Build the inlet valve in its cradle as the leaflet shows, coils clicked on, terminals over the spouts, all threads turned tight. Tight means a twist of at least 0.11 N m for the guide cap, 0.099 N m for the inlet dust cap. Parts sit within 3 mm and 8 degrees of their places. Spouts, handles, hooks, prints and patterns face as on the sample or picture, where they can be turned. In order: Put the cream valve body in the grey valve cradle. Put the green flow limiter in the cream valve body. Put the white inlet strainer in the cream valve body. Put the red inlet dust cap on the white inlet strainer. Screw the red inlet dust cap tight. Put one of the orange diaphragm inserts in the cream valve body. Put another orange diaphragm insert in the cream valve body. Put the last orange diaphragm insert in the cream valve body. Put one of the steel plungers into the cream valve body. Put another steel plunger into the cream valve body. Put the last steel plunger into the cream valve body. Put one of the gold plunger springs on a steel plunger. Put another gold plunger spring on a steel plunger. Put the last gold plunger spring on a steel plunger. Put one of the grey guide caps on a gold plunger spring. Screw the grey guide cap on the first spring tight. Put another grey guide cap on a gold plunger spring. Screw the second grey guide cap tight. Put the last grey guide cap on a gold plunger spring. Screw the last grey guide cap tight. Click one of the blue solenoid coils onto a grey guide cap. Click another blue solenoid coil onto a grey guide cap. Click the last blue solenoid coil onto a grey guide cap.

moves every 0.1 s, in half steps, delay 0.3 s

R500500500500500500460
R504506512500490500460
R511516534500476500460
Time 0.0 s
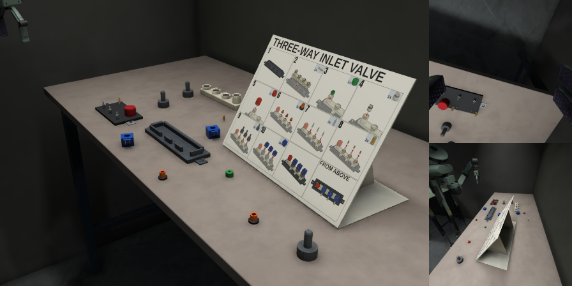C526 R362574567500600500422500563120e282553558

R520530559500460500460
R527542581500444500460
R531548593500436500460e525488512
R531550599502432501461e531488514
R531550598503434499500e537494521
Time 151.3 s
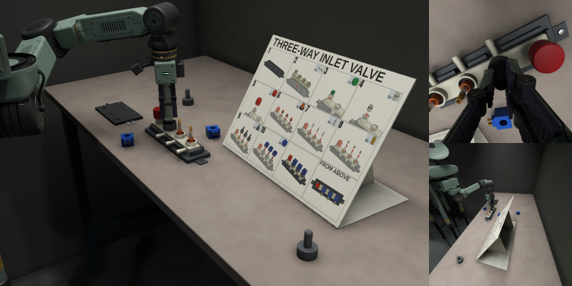C526 R469617535500600500492500600012e385575564

R500502500502502501507
hold
hold
R500494500
R500466500
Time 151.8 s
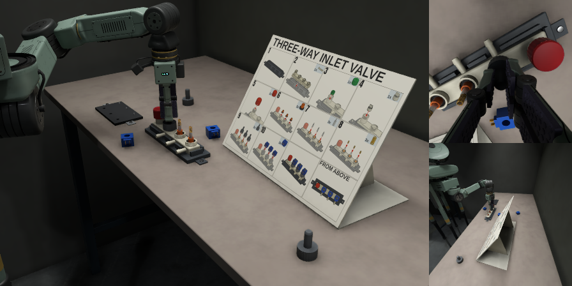C526 R469618535500600500494500600018e386575564

R502440507500494500509e497454490
R505444538500466500500e488446487
R507466571500434500500e483460487
R509484593498416499500e480474490
R509492604500408500500
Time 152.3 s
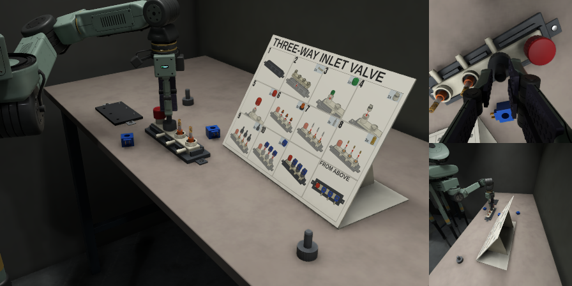C526 R469609536500600501489499599021e385567562

R508498602502408501500
R509502604502406501500
R509504604501408498500
R510506602503408499500
R509508604502406501500
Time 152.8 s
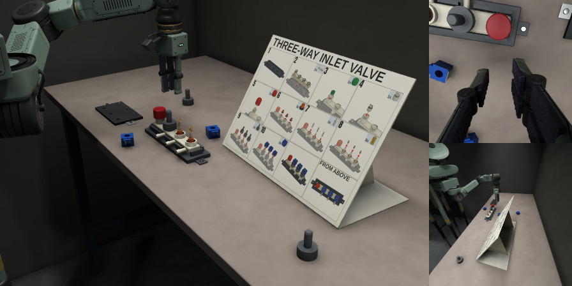C526 R472606562499600499421500562028e383561561

R512510603502408501500
R512512603503408499500
R511514605503408499500
R510518602502408501500
R509524600502410501500
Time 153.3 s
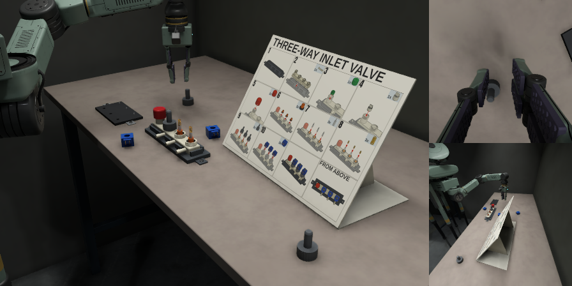C526 R474608592500600499404500473028e391560561

R509530593503416499500
R509534583503426499500
R507532554502450501500
R506528528502472501500
R503516510
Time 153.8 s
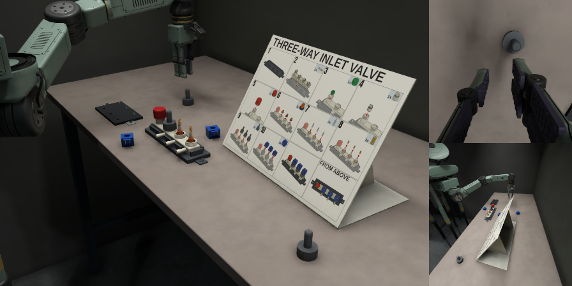C526 R476613616500600499447499415028e407565562

hold
hold
R503500499502500501500
hold
R500500500
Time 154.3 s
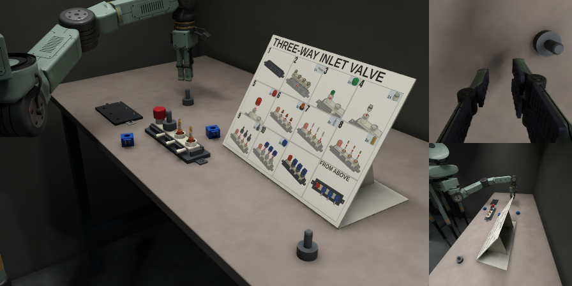C526 R477618621500600499463499407028e410567562

hold
hold
R501488487500486500500
R500478472500466500500
R501478453500442500500
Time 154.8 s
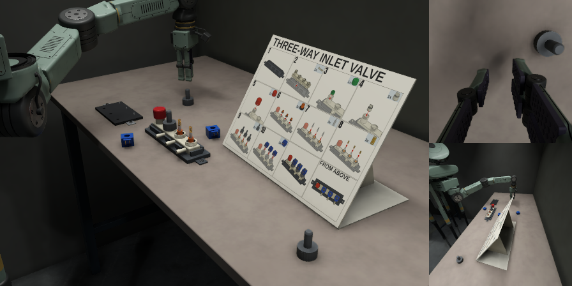C526 R477618621500600500463500407028e410567562

R502490439500424500500
R502502432498420499500
R499512440498428499500e465476495
R499518459498448499500
R500520477498470499500
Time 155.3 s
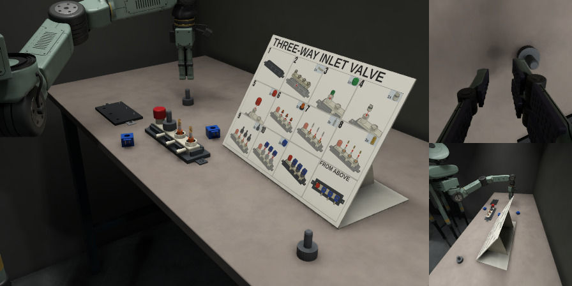C526 R477614610500600501509501400028e401561561

R501514492
hold
R500500500500500500500
hold
hold
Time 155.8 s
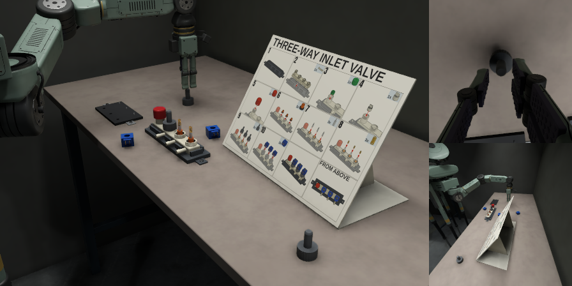C526 R477618602500600500541500409028e397559561

R502514501
R502530501
R500536500
R499534502
R500524500
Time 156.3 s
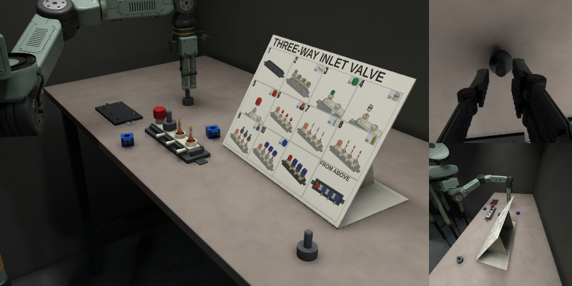C526 R478620602500600500541500409028e397561561

R500512500500500500472
hold
hold
R500500500
hold
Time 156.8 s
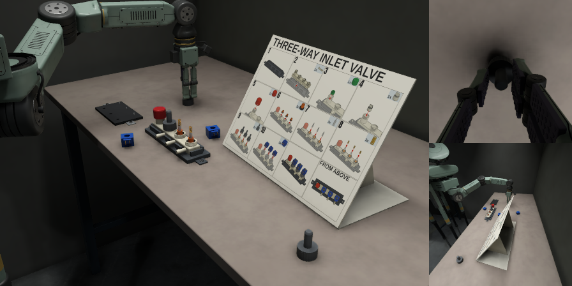C526 R478626602500600500541500409024e397563562

hold
hold
hold
R500498500
R500488500
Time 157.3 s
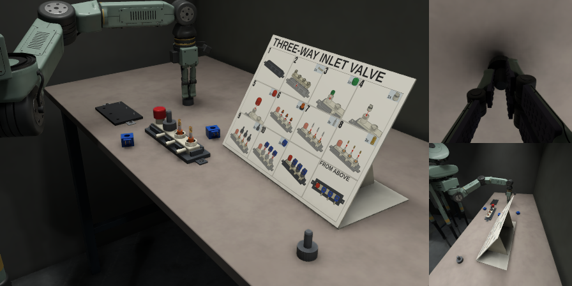C526 R477626602500600500541500409012e397563562

R501476498500498500500
R500464483500488500500
R499456463499476502500e488482493
R498452439499458502500e479486494
R499452418500444500500e472490496
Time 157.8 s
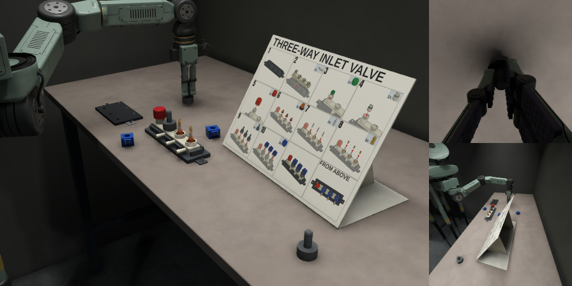C526 R478623602500600500543500409011e396560561

R500456404500436500500e471484493
R499460401497432501500e478490496
R498464399497430501500e483486494
R498468399497430501500e487492495
R498472399498430499500e491488495
